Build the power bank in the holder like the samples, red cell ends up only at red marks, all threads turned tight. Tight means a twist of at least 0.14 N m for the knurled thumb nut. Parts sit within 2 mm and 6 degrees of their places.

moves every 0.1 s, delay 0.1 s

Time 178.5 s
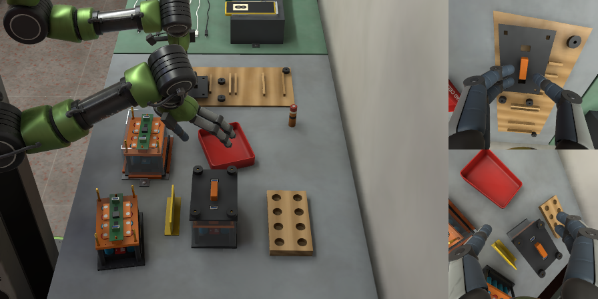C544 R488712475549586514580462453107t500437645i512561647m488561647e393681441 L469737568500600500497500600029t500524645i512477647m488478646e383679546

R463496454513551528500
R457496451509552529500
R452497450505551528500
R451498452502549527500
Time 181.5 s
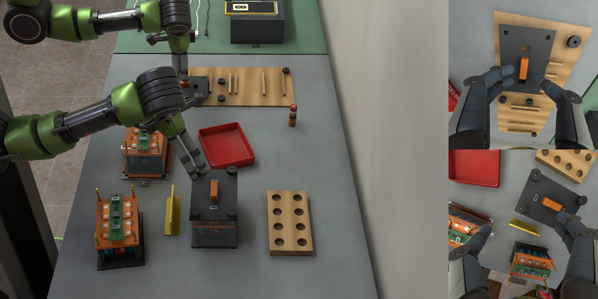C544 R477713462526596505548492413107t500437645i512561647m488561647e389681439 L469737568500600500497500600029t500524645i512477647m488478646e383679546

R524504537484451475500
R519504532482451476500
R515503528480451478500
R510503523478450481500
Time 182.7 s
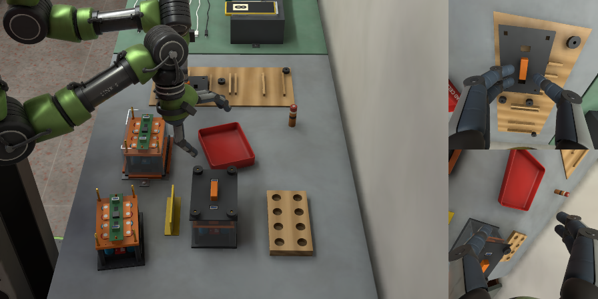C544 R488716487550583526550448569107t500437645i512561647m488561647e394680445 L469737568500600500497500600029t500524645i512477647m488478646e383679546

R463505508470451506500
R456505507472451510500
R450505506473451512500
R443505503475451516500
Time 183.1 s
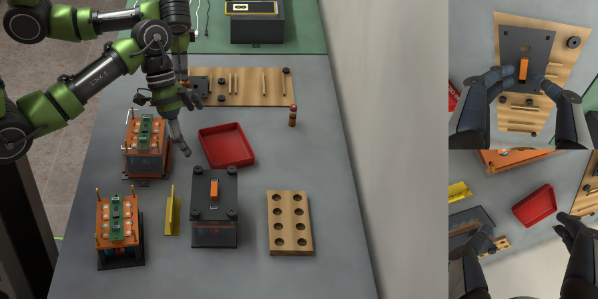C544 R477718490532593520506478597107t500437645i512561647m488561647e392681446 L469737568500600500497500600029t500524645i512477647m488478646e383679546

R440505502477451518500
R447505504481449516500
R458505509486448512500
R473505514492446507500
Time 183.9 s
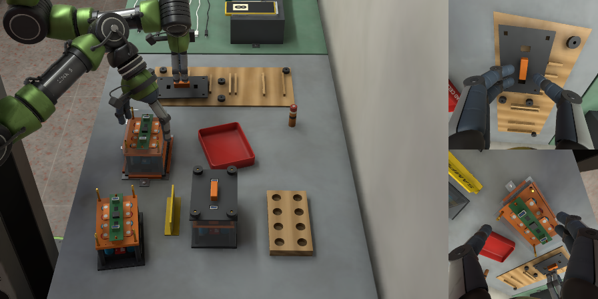C544 R452722497500600500413500549107t500437645i512561647m488561647e382681440 L469737568500600500497500600029t500524645i512477647m488478646e383679546

R496517514501464500500
R497520510501475500500
R498519506501485499500
R499514502
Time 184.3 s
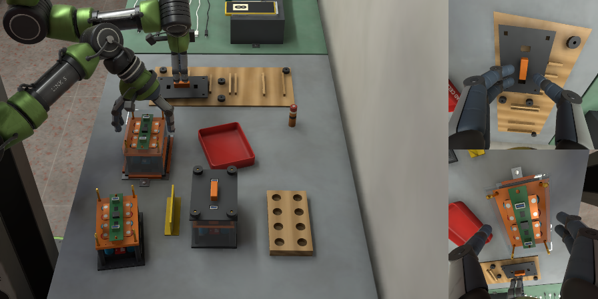C544 R451727502500600500400500508107t500437645i512561647m488561647e380681436 L469737568500600500497500600029t500524645i512477647m488478646e383679546

R499508501t500504500i500497500m500496500
R499503500500499500500t500512500i500489500m500488500
hold
Rt500502500i500499500m500498500
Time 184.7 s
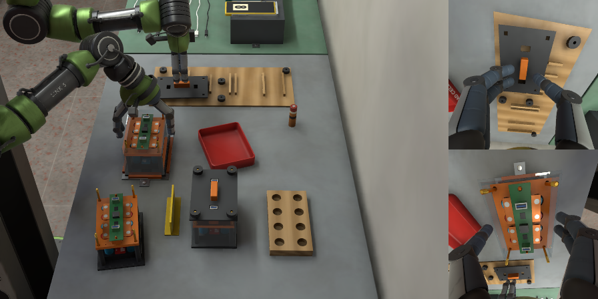C544 R451730502500600500400500502100t500441646i512558647m488557647e379681435 L469737568500600500497500600029t500524645i512477647m488478646e383679546

Rt500502501i500500501m500499501
Rt500506501i500497501m500496501
Rt500508501
Rt500508500i500494500m500493500
Rt500508500i500494500m500492500
Ri500493500
Rt500508500
hold
Ri500494500
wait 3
R499499501
hold
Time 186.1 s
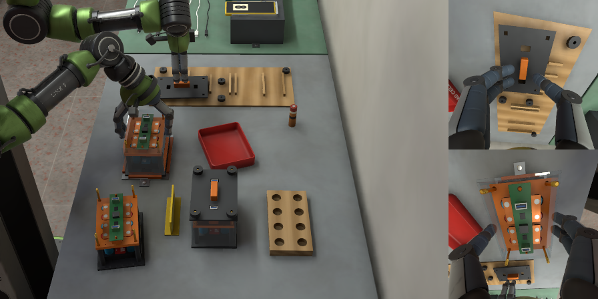C544 R451731502500600500400500502090t500447646i512554647m488553647e379681436 L469737568500600500497500600029t500524645i512477647m488478646e383679546

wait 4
Rt500504500i500497500m500496500
Rt500501500i500500501m500500501
Rt500498500i500502500m500502500
Rt500497500i500503500m500503500
Rt500496500i500504500m500503500
R499500500t500493500i500506500m500506500
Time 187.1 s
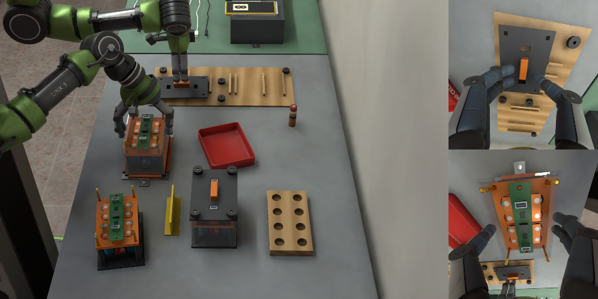C544 R451730503500600500400500502094t500445645i512555647m488555647e379681436 L469737568500600500497500600029t500524645i512477647m488478646e383679546

Ri500504500
hold
Ri500501499
hold
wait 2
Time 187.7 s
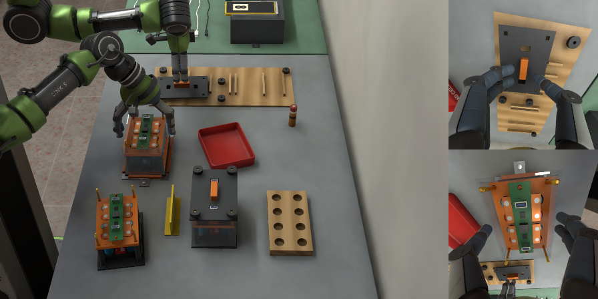C544 R451731503500600500400500502106t500438646i512561646m488561647e379681436 L469737568500600500497500600029t500524645i512477647m488478646e383679546

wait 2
R499494498
R498483496
R498475486500503500500
R497473470500506500500
R496476451500510500500
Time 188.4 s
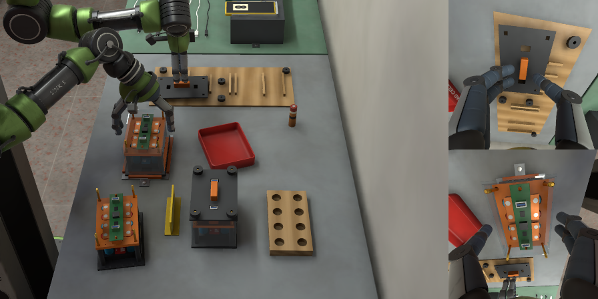C544 R451727502500600500400500502106t500438646i512561646m488561647e379681435 L469737568500600500497500600029t500524645i512477647m488478646e383679546

R494481435500513500500
R493484424500515500500
R493485418500516500500
R492485416500516500500
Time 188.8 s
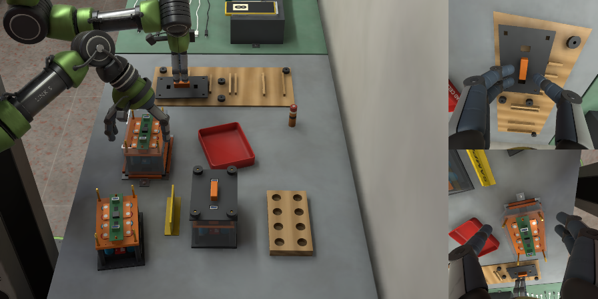C544 R450720484500600501401500515106t500438646i512561646m488561647e370680428 L469737568500600500497500600029t500524645i512477647m488478646e383679546

R492485415499517500500
R493486416499517500500
R493486418499516500500
R493487423499515500500
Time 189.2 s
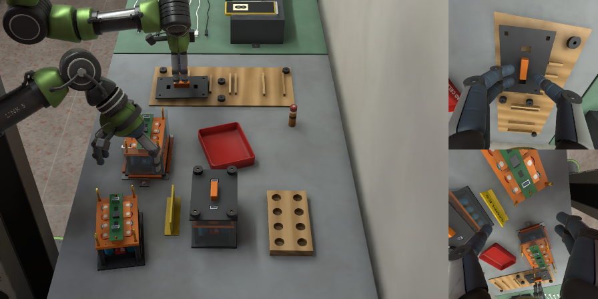C544 R448716461500600501405499530106t500438645i512561646m488561647e355677425 L469737568500600500497500600029t500524645i512477647m488478646e383679546

R494489431499514499500
R495491441499512499500
R496493452499509500500
R497494466499507500500
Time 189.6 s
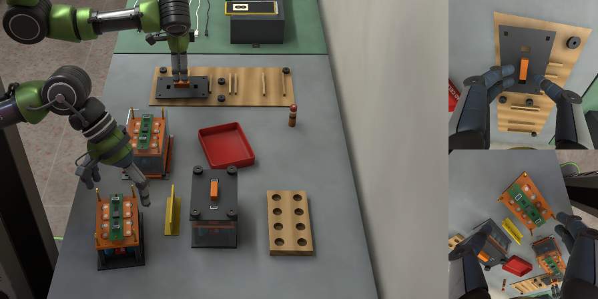C544 R445712435500600501411500547106t500438645i512561646m488561647e346674435 L469737568500600500497500600029t500524645i512477647m488478646e383679546

R498496480
hold
hold
R500500499499500500500
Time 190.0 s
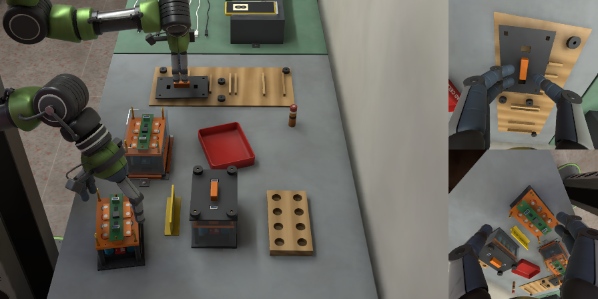C544 R445710426500600501414500552106t500438646i512561646m488561647e346674441 L469737568500600500497500600029t500524645i512477647m488478646e383679546

hold
hold
L500509500501501500500
L500518501
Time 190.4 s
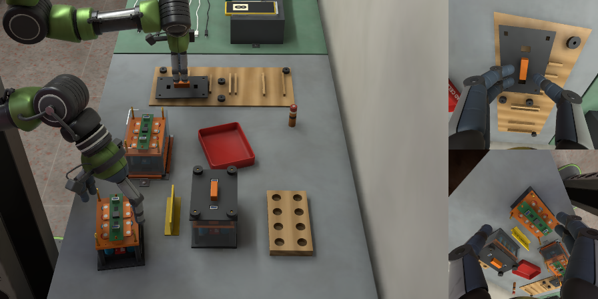C544 R445710426500600500414500552106t500438645i512561646m488561647e346674441 L469737568500600500497500600029t500524645i512477647m488478646e383679546

L500522501
L500520501
L499513500
L499507500500500500500t500496500i500504500m500504500
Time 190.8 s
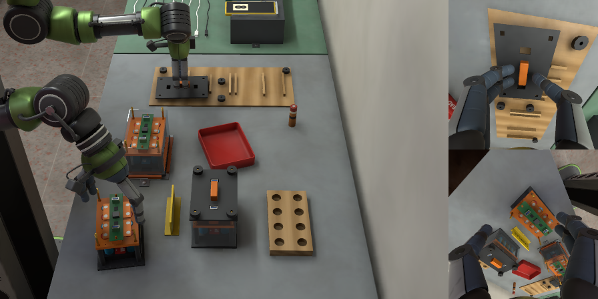C544 R445710426500600500414500552106t500438645i512561646m488561647e346674441 L469742568500600501498499600029t500524645i512477647m488478646e383679546

Lt500489500i500511500m500511500
Lt500497499i500503499m500502499
Lt500498500i500502500m500502500
Lt500498500i500502500m500502500
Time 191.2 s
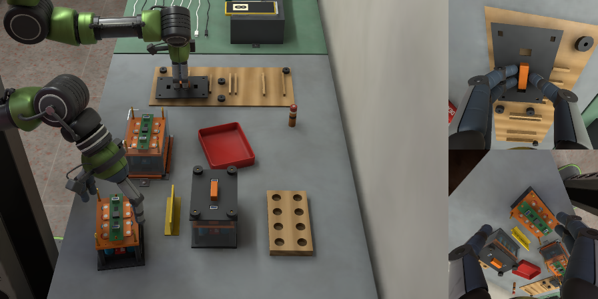C544 R445710426500600500414500552106t500438646i512561646m488561647e346674441 L469744568500600501498499600018t500518646i512483647m488483647e383679546

Lt500495499i500504500m500504500
Lt500498500i500503500m500502500
Lt500499500m500501500
Lt500497499i500502499m500502499
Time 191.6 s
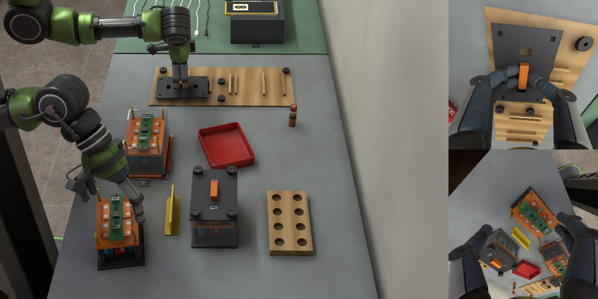C544 R445710426500600500414500552106t500438645i512561646m488561647e346674441 L469744568500600501498499600013t500515645i512485646m488485646e383679546

Lt500493497i500505498m500505498
L499499500t500491497i500507498m500507498
L500492500
L500483500i500506498
L499471498500502500500i500507498m500507498
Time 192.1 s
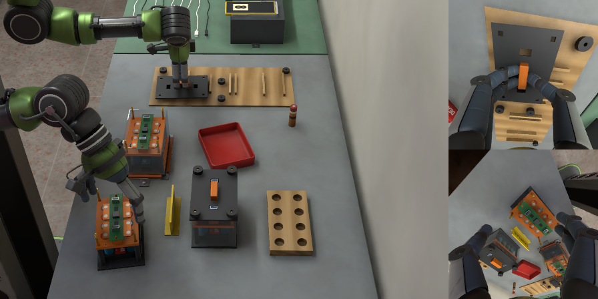C544 R445710426500600500414500552106t500438645i512561646m488561647e346674441 L469744568500600501498500600010t500513644i512486646m488486646e383679546

L499461494500505500500
L497454486500512500500
L495451477500520500500
L493456468500528501500
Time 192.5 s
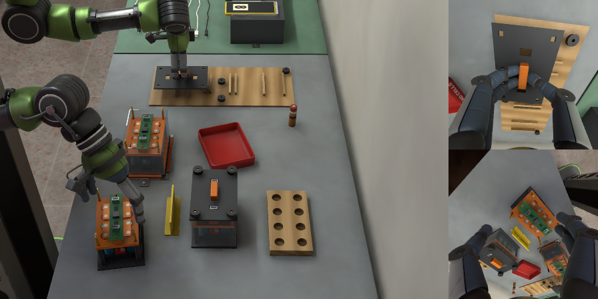C544 R445711426500600500414500552106t500438645i512561646m488561647e346674441 L469733567500600501503499600009t500513645i512487646m488487646e382679546

L492464462500533501500
L492474458500536501500
L492482457499537500500
L492488456499538500500
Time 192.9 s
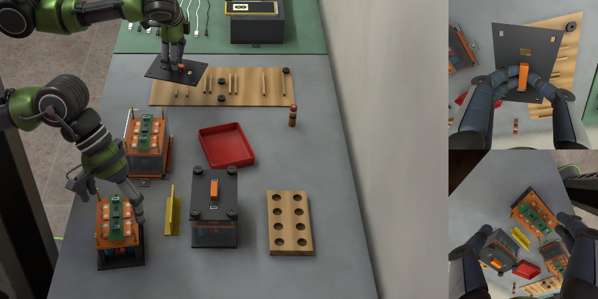C544 R445711426500600500414500552106t500438645i512561646m488561647e346674441 L466721556500600501535499594009t500513645i512487646m488487646e376678551

L492491456499538500500
L492492456499538500500
L492493456499538500500
L492493456499538500500
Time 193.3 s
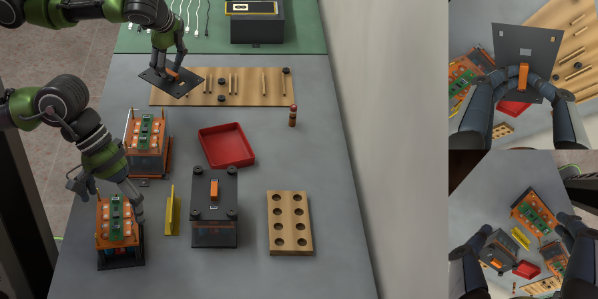C544 R445710426500600500414500552106t500438645i512561646m488561647e346674441 L464718542500600501570499572009t500513645i512487646m488487646e372676558

L492493456499538500500
L492493458499537500500
L492493460499535500500
L493494463499532500500
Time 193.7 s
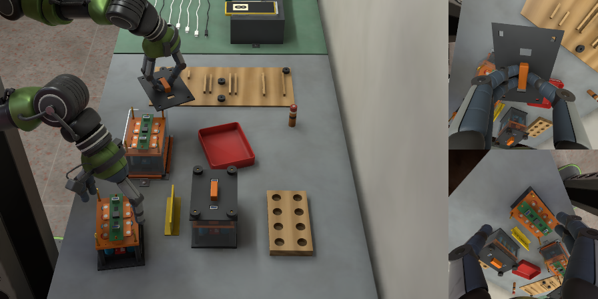C544 R445710426500600500414500552106t500438645i512561646m488561647e346674441 L462716530500600501591500542009t500513645i512487646m488487646e373675565

L494497468500528500500
L495504475500521500500
L496510483500515500500
L497510490
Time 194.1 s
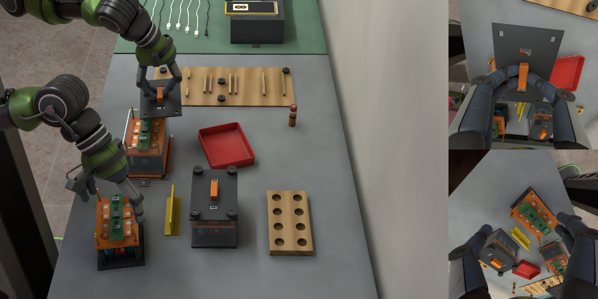C544 R445710426500600500414500552106t500438645i512561646m488561647e346674441 L460715517500600501600500506009t500513645i512487646m488487646e376675568

L499506495499504500500
hold
hold
hold
